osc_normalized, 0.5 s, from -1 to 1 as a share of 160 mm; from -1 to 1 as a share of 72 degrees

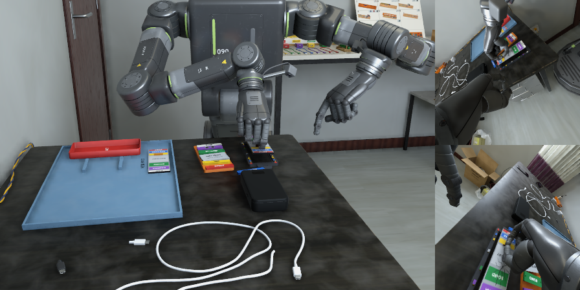R 488 65 776, 0 0 -100, 99 12 0, 0, tips 17 39 107, 20 51 107, 7 45 63, -10 42 56, -22 42 51. L 464 265 822, -3 11 -99, -29 95 11, 0, tips 33 -77 94, 28 -109 121, 6 -41 64, -10 -37 59, -22 -37 55. Base. Camera 1502 31 1161, -94 -6 -35, -6 100 -1

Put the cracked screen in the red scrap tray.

[-0.024, -0.426, 0.061, -0.001, 0.001, -0.209, 1.00, 0.000, 0.000, 0.000, 0.000, 0.000, 0.000, 0.000, 0.000, 0.000, 0.000, 0.000, 0.000, 0.000, 0.000, 0.000, 0.000, 0.000, 0.000, 0.000, 0.000, 0.000, 1.00, 0.000, 0.000, 0.000, 0.000, 0.000, 0.000, 0.000, 0.000, 0.000, 0.000, 0.000, 0.000, 0.000, 0.000, 0.000, 0.000, 0.000, 0.000]
